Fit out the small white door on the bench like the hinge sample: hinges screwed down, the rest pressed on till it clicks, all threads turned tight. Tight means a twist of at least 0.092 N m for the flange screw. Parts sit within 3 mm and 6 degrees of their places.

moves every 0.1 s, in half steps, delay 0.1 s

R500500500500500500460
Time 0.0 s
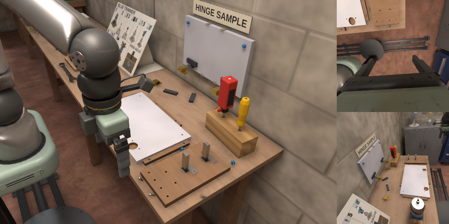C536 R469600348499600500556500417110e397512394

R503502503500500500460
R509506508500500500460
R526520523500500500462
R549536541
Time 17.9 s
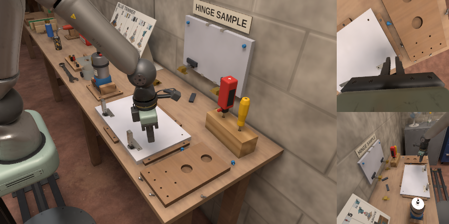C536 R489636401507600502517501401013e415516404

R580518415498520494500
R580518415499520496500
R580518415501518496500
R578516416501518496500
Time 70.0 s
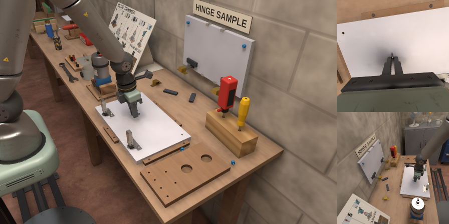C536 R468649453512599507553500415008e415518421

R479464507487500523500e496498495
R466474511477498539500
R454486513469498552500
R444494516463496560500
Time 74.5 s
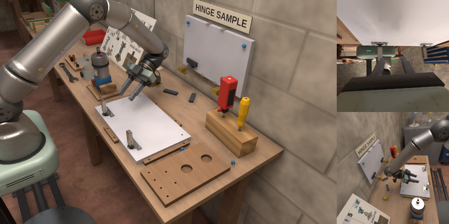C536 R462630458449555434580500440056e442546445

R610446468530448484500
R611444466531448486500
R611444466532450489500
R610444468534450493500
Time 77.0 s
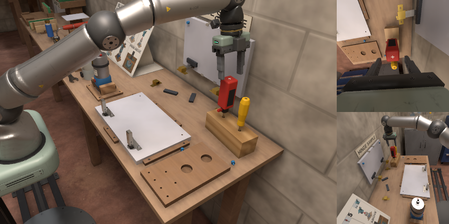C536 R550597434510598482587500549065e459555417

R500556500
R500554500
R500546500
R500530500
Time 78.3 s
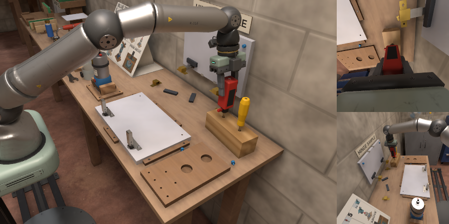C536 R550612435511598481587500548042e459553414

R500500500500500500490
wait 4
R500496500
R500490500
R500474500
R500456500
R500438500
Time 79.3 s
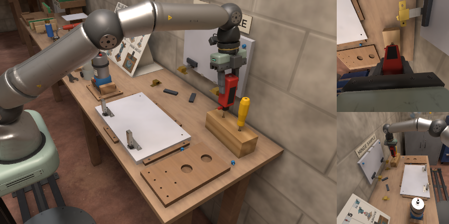C536 R550609435511598482587500549042e459553414

R496428501
R486428502
R473434502
R448456502
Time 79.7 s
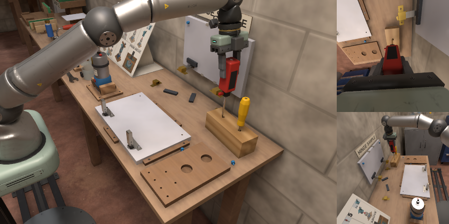C536 R548594435511598482587499548042e458552416

R425482503
R406498491e417408453
R396508473
R393514455
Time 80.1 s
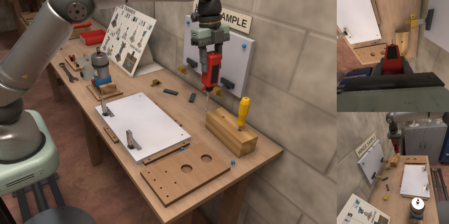C536 R531591434511598481587499549042e444535409

R391518449
R392520447
R392520447
R394520446
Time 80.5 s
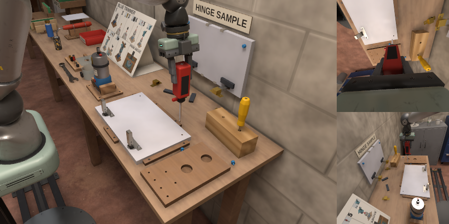C536 R507595422512598482587499549042e421519402

R393520444
R399518447
R409516452501500502500
R432510465
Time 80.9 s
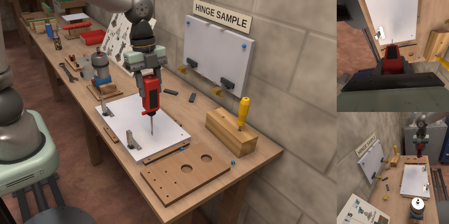C536 R484600410511598482587499549042e397511403

R460504479
R485502492
R497500497
hold
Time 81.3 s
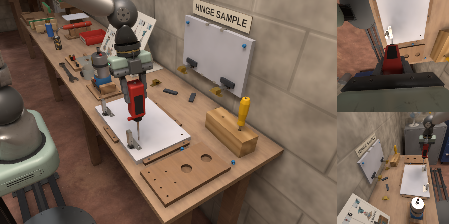C536 R476601406511598482587499549042e387510406

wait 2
R500500500
R498504501
R498512501501502502500
R498518501503502501500
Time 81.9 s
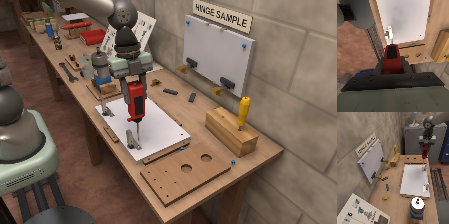C536 R476602406510598482587500548042e387510406

R497518499503500501500
R497512499
R500510500
R500508500
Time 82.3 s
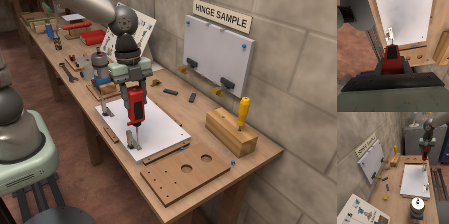C536 R476606406509598483588500548042e389510405

R500510500
hold
hold
hold
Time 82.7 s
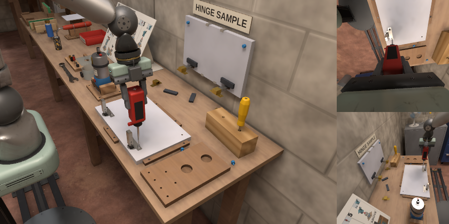C536 R476606406511598483588499548042e389510405

R497510503
hold
R499510504
R501510502
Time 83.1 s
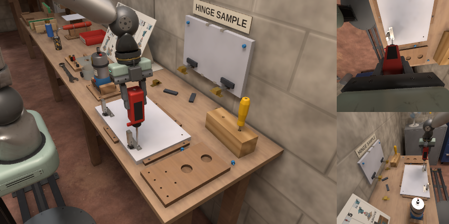C536 R476606406509598482588501548042e390510405

hold
hold
hold
R497510503
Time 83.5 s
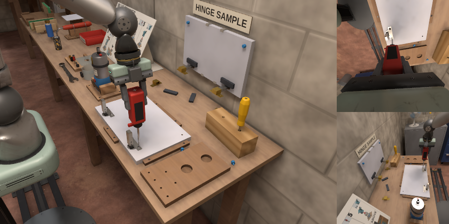C536 R476607406511598482588499548042e389510405

hold
hold
hold
hold
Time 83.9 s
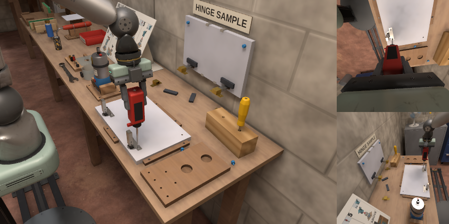C536 R476607406509598483588500548042e390510405

hold
R498510501
hold
hold
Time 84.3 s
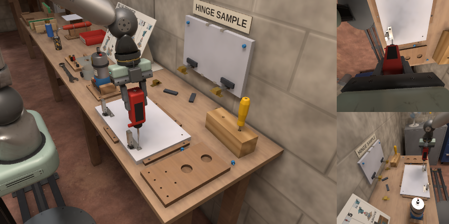C536 R476607406511598482588500548042e390510405

hold
hold
R501510502
hold
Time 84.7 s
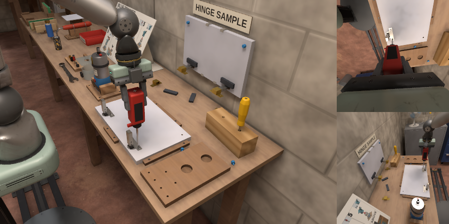C536 R476607406509598483588500548042e390510405

hold
hold
hold
hold
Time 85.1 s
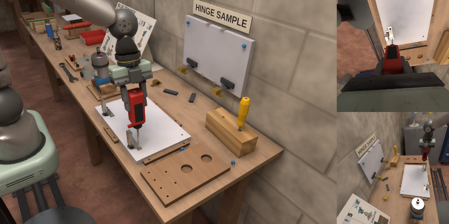C536 R476608406510598482588500548042e390510405

R500506500
hold
hold
R499506503
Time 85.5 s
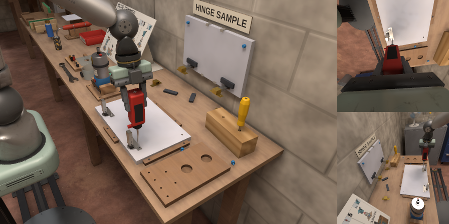C536 R476608406510598483588500548042e390510405

hold
hold
hold
hold
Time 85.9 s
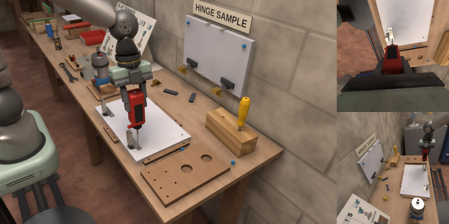C536 R476608406510598482588500548042e391510405

hold
hold
hold
hold
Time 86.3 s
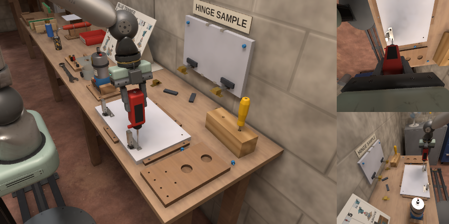C536 R476608406510598483587500549042e390510405

hold
hold
hold
hold
hold
